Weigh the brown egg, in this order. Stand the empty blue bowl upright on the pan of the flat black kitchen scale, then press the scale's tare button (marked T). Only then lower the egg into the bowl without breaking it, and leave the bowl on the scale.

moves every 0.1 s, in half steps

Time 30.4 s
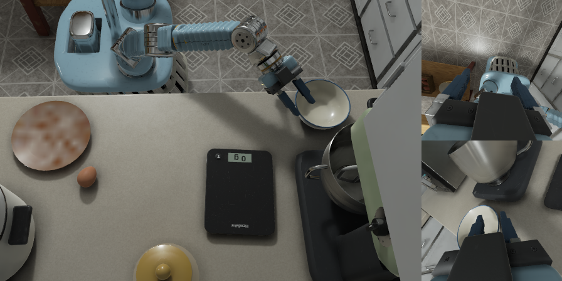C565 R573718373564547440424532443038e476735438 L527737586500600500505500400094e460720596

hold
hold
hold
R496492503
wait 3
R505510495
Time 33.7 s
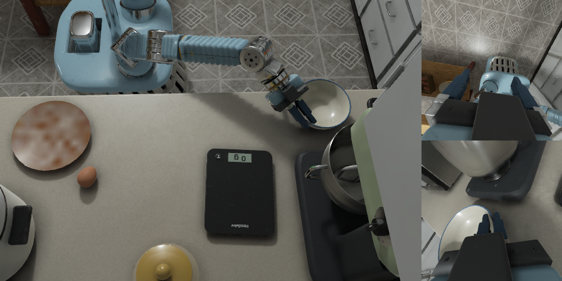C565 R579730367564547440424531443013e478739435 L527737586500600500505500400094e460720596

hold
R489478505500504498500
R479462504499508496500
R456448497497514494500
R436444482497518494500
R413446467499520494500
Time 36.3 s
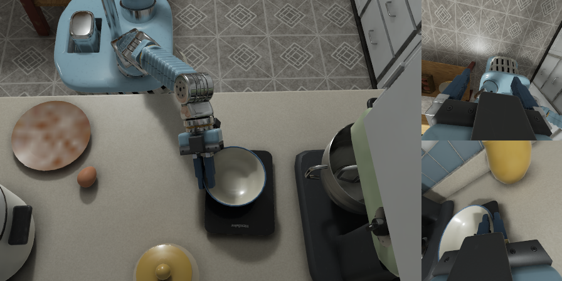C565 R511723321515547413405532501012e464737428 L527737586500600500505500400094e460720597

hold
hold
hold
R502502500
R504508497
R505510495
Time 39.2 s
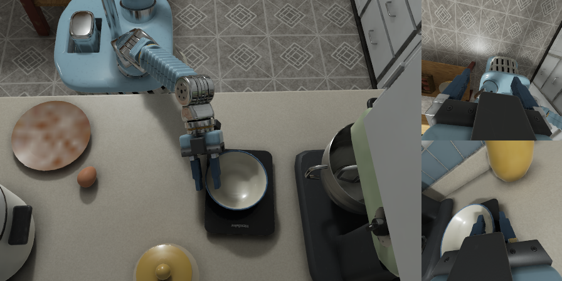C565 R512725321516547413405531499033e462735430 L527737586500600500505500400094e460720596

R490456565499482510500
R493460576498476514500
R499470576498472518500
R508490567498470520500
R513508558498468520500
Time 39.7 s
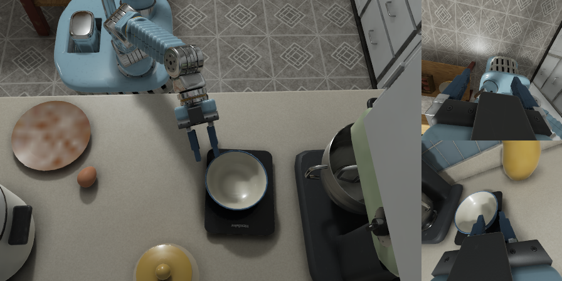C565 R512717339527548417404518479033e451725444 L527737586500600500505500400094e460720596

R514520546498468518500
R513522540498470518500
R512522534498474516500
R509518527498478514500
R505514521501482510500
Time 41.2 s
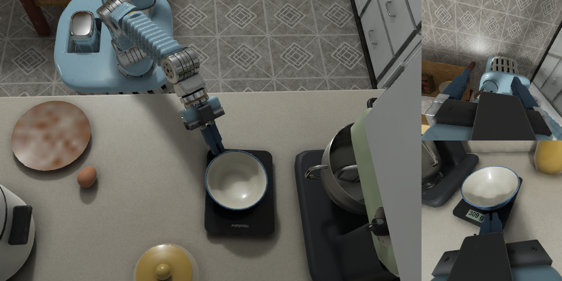C565 R519729345542553427413500450000e447722449 L527737586500600500505500400094e460720596

R505520489
R500514498
R498504502
R496502503
hold
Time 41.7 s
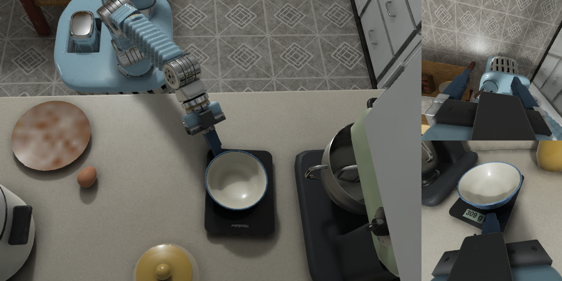C565 R519732345542553426413500451000e447722449 L527737586500600500505500400094e460720596

R498498502
R498488500
R498478504
R493468511
R488464519
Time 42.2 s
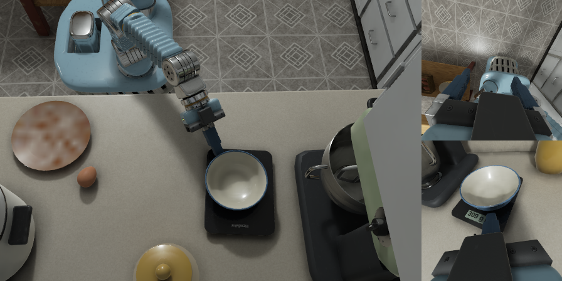C565 R519728346542553426413500451000e447722449 L527737586500600500505500400094e460720596

R490472517
hold
hold
hold
R474494497502508500540
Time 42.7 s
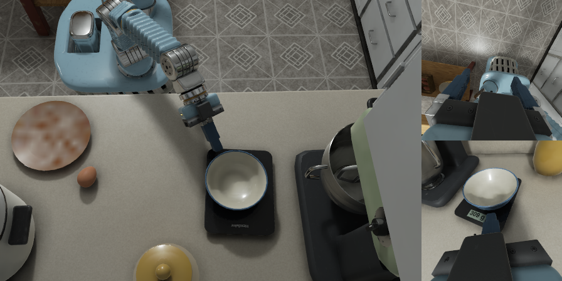C565 R518726347542553426413500451000e447721450 L527737586500600500505500400094e460720596

R449494492504516500540
R417492486506524501540
R398494481508530501540
R382494477510534501500
R378492479512536501500
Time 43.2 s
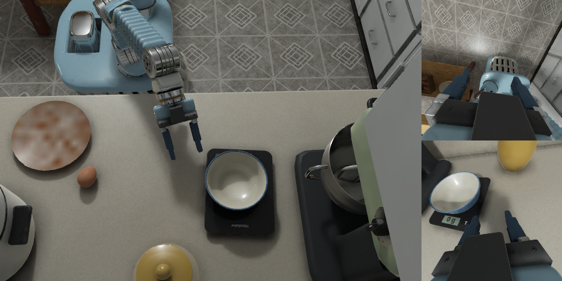C565 R498725343526558423405502469058e444720452 L527737586500600500505500400094e460720596

R374494478512540499500
R374494478512540499500
R372494478512540501500
R374494478512538501500
R374494478512538501500
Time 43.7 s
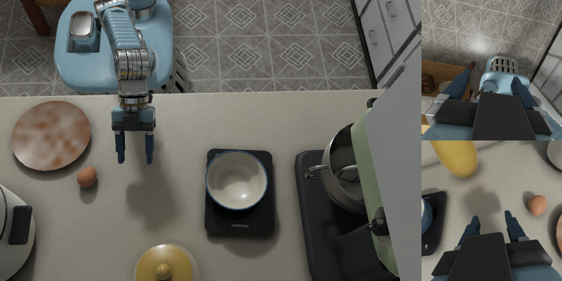C565 R464724337499566425400504505057e444721450 L527737586500600500505500400094e460720596

R373494480510538501500
R387494482510536501500
R403494486508530501500
R425496489506524501500
R442494493504518502500
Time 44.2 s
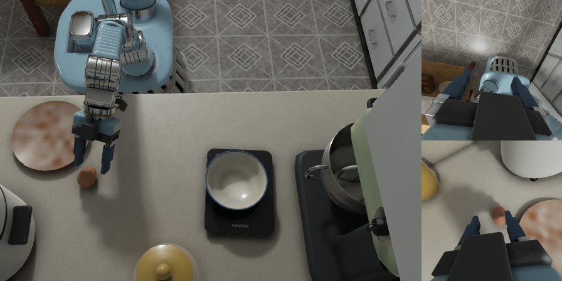C565 R441724333480571433405502530057e445727438 L527737586500600500505500400094e460720596

R466494496504510502500
R482496498502504500500
hold
hold
hold
hold
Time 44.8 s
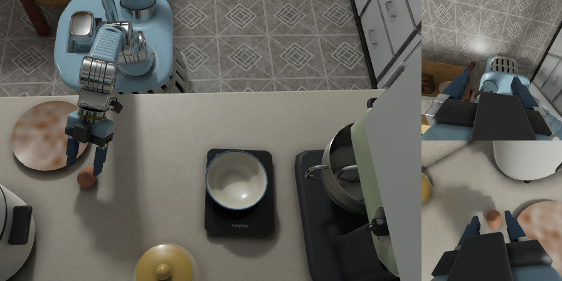C565 R437724332478572434406501533057e445729434 L527737586500600500505500400094e460720596

R496510498
R493522491502502500500
R492532487504502500500
R492534485504500500500
R492528487504500500500
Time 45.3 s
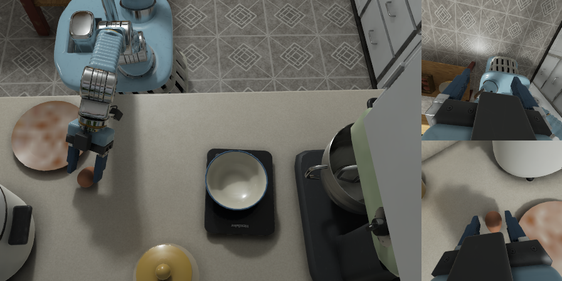C565 R437730329477573436406500534057e445729434 L527737586500600500505500400094e460720596

R493520491
hold
hold
hold
hold
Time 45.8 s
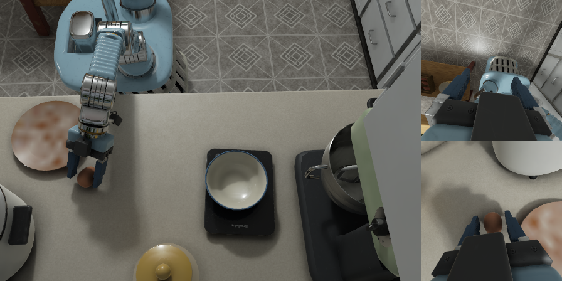C565 R436733328477574437406500534057e445729434 L527737586500600500505500400094e460720596

R498498502500500500497
hold
R498496502500500498497
hold
R498496502500500500497
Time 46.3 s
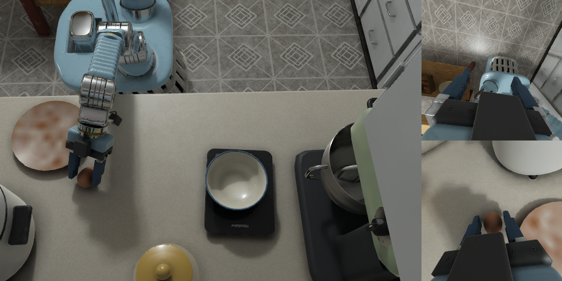C565 R436733328477574437406500534051e445729434 L527737586500600500505500400094e460720596

hold
R498496502500500500497
hold
R498498502500500500497
hold
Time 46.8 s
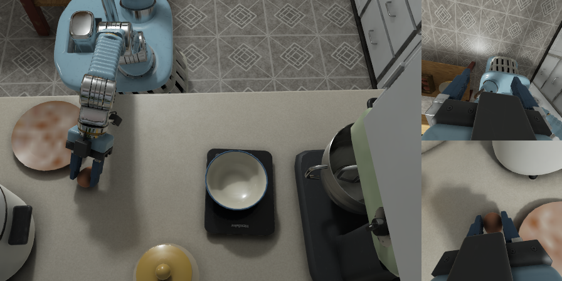C565 R436733328477574437406500534042e445729434 L527737586500600500505500400094e460720596

R500496502500500500497
hold
R498496502
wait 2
R502480500494496499500
R510464501490492499500
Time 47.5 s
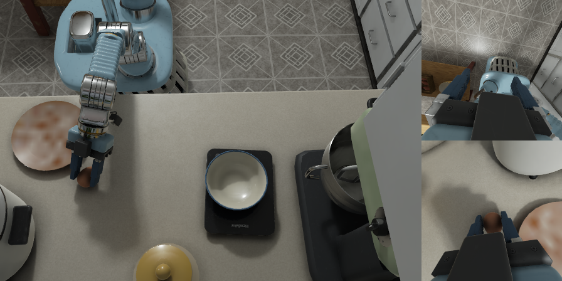C565 R436732328477574436406500533042e445729434 L527737586500600500505500400094e460720596

R532450502484486498500
R558446501480480500500
R585446500478476499500
R600448502476474497500
R610452504476474497500
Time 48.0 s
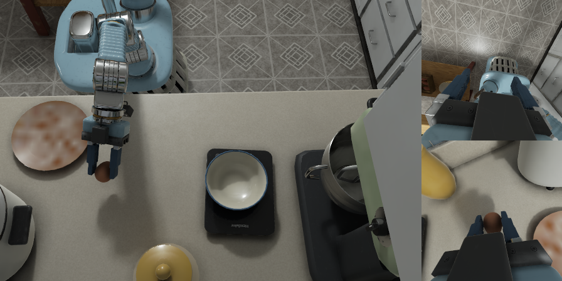C565 R452721328490562423402505517042e446726440 L527737586500600500505500400094e460720596

R612456506478474497500
R614460506480474498500
R614464506480474498500
R616468506480476498500
R616470506480476498500
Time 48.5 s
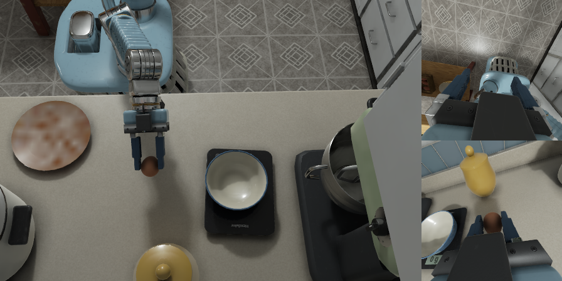C565 R481712329508548413400508495042e448724443 L527737586500600500505500400094e460720596

R616474506482474498500
R616476506484472498500
R618484505486472500500
R619494501488472501500
R611510498494470503500
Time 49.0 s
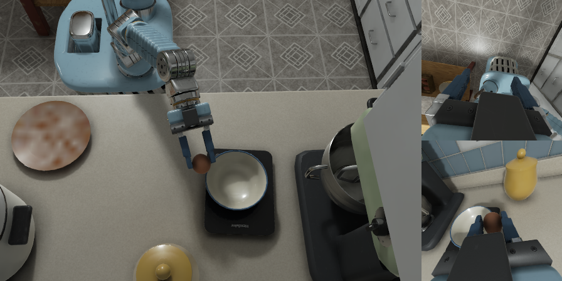C565 R507708330527538411404506474042e456728438 L527737586500600500505500400094e460720596

R595522496497470506500
R569536492503474508500
R548542490507480509500
R525540491509486509500
R511532493507490507500
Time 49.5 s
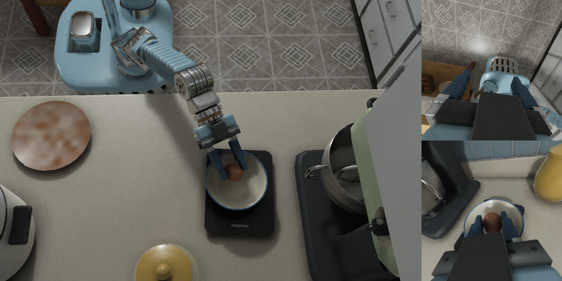C565 R527718327543542420412501453042e465736430 L527737586500600500505500400094e460720596

R502516496503494504500
hold
hold
hold
R500504498
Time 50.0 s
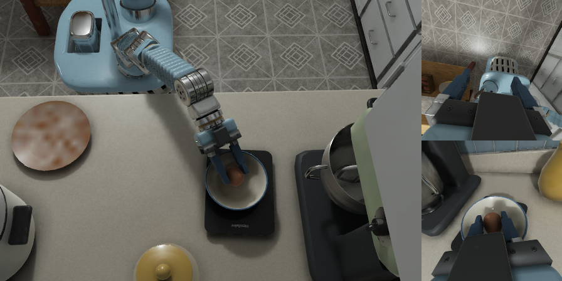C565 R528720327544544422413500451042e465738428 L527737586500600500505500400094e460720596

R503512494502500500500
R503518490
R503514490502500500500
R501512492
R500508496
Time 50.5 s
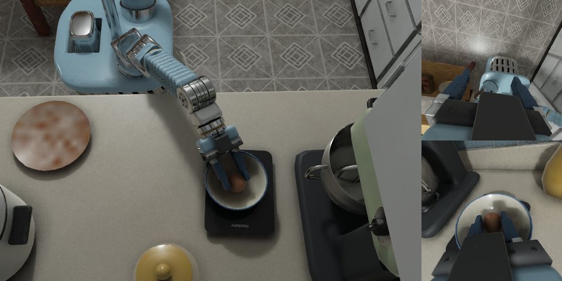C565 R529725324544546423413500451042e466739427 L527737586500600500505500400094e460720596

hold
R500496502500500500500
hold
hold
hold
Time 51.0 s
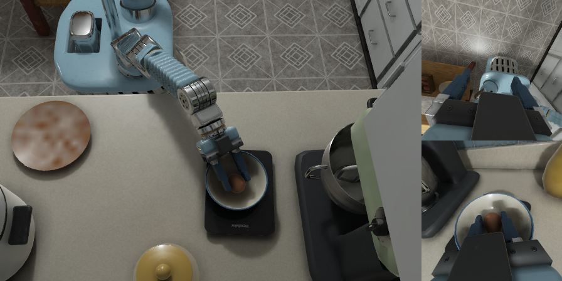C565 R529725324544546423413500451042e466739427 L527737586500600500505500400094e460720596

R498496502500500500506
hold
hold
hold
hold
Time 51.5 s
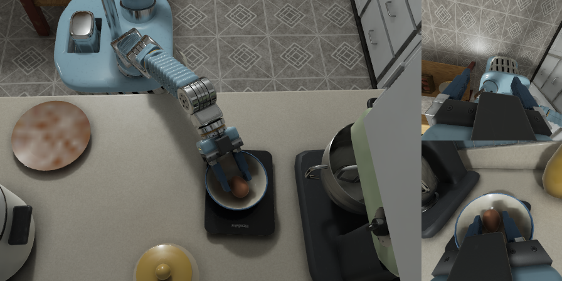C565 R530725324544546423413500451048e467740426 L527737586500600500505500400094e460720596

hold
hold
hold
hold
hold
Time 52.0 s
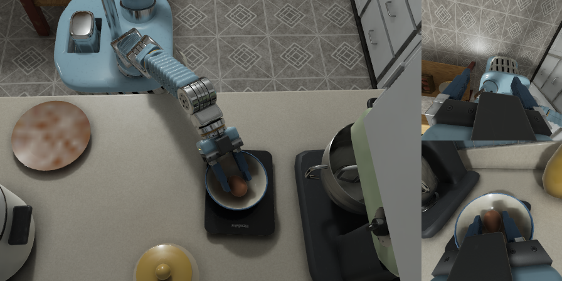C565 R530725324543546423413500451048e467740426 L527737586500600500505500400094e460720596

hold
R493486511
R485474522
R475460541
R469454555502500502500
